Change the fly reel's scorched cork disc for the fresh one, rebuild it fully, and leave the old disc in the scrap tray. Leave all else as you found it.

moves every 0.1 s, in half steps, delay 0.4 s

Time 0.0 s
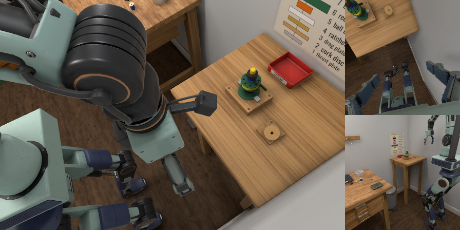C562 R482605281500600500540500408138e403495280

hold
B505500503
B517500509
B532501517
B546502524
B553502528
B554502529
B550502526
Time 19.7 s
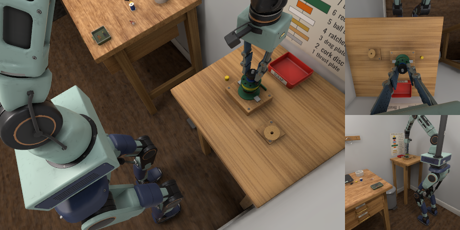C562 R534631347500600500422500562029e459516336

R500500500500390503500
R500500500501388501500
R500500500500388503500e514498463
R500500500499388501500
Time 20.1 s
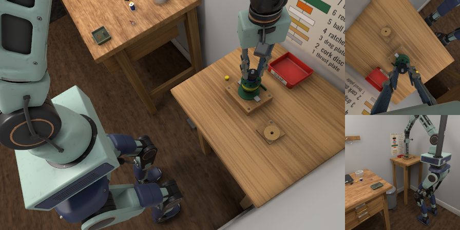C562 R534631347501600500401501483029e461514330

R500500500500388503500
R500500500500388503500
R500500500500390500500
R500500500500390500500
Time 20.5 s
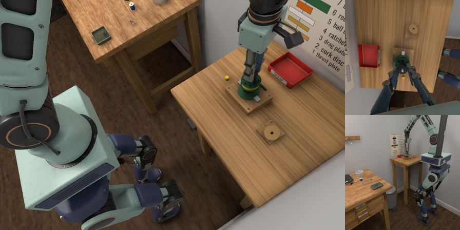C562 R534631347500600500445500416029e463513323

R500500500500388500500
R500500500500390500500
R500500500500390503500
R500502500500388503500
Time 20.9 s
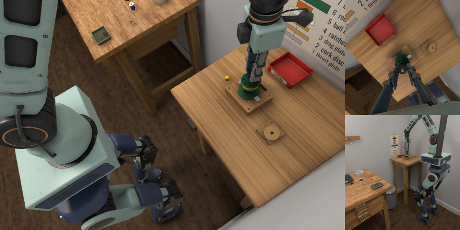C562 R534631347500600500525500403029e466513317

R500502500500388500500
R500502500501388501500
R500502500501390501500
R500502500501388501500
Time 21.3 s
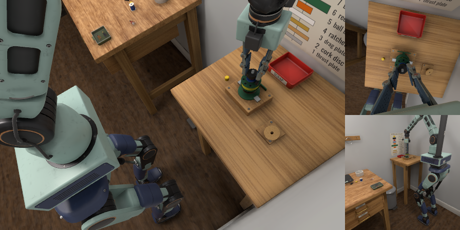C562 R534631347500600500589500454029e469514311

R500502500500388503500
R500502500499388501500
R500502500499394501500
R500502500500412503500e516516470
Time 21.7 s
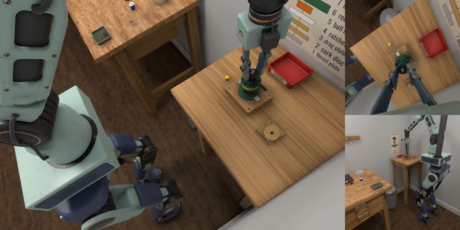C562 R534631347500600500594500535029e471515305

R500502500500436503500
R500502500500466500500
hold
hold
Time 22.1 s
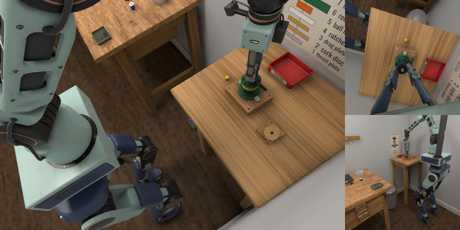C562 R534631346501600500538500592029e474518298

R500502500500524500510
R500502500500550500500
R500502500500580500500
R499500501500602500500
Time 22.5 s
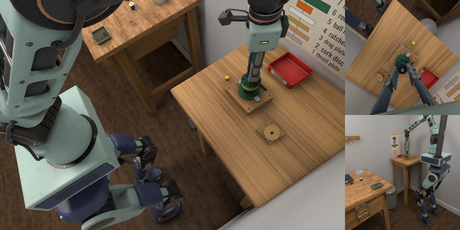C562 R534631346500600500509500600029e476519295

R499498501500608500500
R500498500499610499500
R501500499499610499500
R500500500500612500500
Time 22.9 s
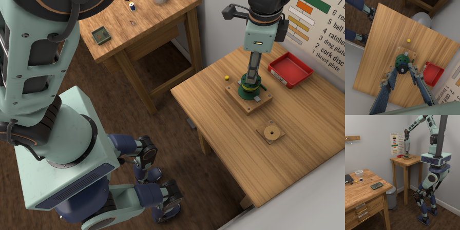C562 R534631346500600500542500591039e474518298

R500500500500612500500
R500500500500610500500
R501500501499610499500
R500498500499610499500
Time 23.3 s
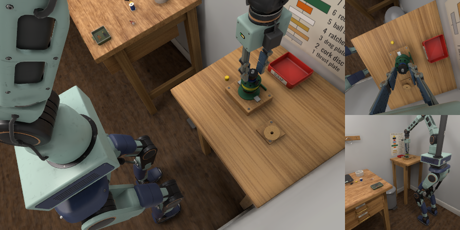C562 R534631346500600500595500531039e471515305

R500498500500612500500
R500500500500610500500
R500502500500610500500
R500500500499612499500
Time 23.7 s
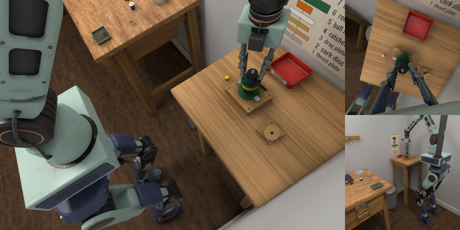C562 R534631346500600500587500450039e468514311

R499500499499612499500
R500500500500610500500
R500500500500610500500e493502521
R500500500500610500500
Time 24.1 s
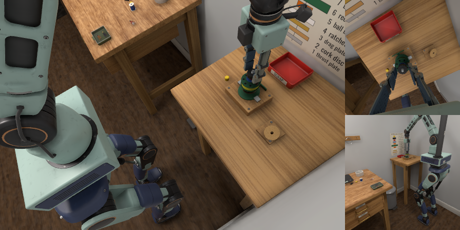C562 R534631347500600500522500402039e466513317

R500500500499612499500
R500500500499610499500
R500500500500612500500
R500500500500612500500
